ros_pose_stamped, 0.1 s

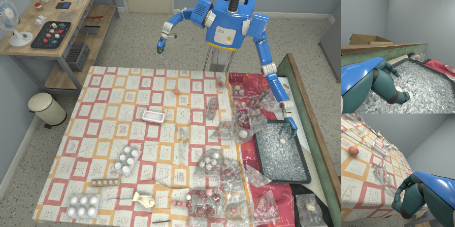R 326 -484 904, 17 -4 -98, 95 -24 17, 0, tips 18 39 105, 19 51 109, 7 45 63. L 700 638 819, 79 -20 -58, -27 -96 -3, 33, tips 15 -14 124, 16 -80 125, 6 -44 74. Base. Camera 1513 87 2072, -47 -19 -86, -37 93 -1
right_pose: {position: {x: 0.3261, y: -0.4844, z: 0.9037}, orientation: {x: 0.787, y: 0.611, z: 0.053, w: 0.068}}
right_gripper: {position: 0.0000}
right_thumb: {thumb_x: 0.0177, thumb_y: 0.0387, thumb_z: 0.1054}
right_index: {index_x: 0.0194, index_y: 0.0509, index_z: 0.1085}
right_middle: {middle_x: 0.0066, middle_y: 0.0448, middle_z: 0.0626}
left_pose: {position: {x: 0.7003, y: 0.6382, z: 0.8191}, orientation: {x: 0.880, y: -0.130, z: 0.454, w: 0.048}}
left_gripper: {position: 0.0334}
left_thumb: {thumb_x: 0.0152, thumb_y: -0.0136, thumb_z: 0.1240}
left_index: {index_x: 0.0155, index_y: -0.0802, index_z: 0.1252}
left_middle: {middle_x: 0.0063, middle_y: -0.0437, middle_z: 0.0739}
base: {forward: 0.0000, left: 0.0000, turn_left: 0.000}

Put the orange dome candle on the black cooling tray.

right_pose: {position: {x: 0.3258, y: -0.4846, z: 0.9036}, orientation: {x: 0.787, y: 0.611, z: 0.054, w: 0.068}}
right_thumb: {thumb_x: 0.0204, thumb_y: 0.0567, thumb_z: 0.0937}
right_index: {index_x: 0.0233, index_y: 0.0327, index_z: 0.0941}
right_middle: {middle_x: 0.0066, middle_y: 0.0446, middle_z: 0.0628}
left_pose: {position: {x: 0.6841, y: 0.6091, z: 0.8569}, orientation: {x: 0.880, y: -0.181, z: 0.437, w: 0.034}}
left_gripper: {position: 0.0336}
left_index: {index_x: 0.0153, index_y: -0.0812, index_z: 0.1253}
left_middle: {middle_x: 0.0063, middle_y: -0.0436, middle_z: 0.0733}
base: {forward: 0.0000, left: 0.0002, turn_left: 0.000}
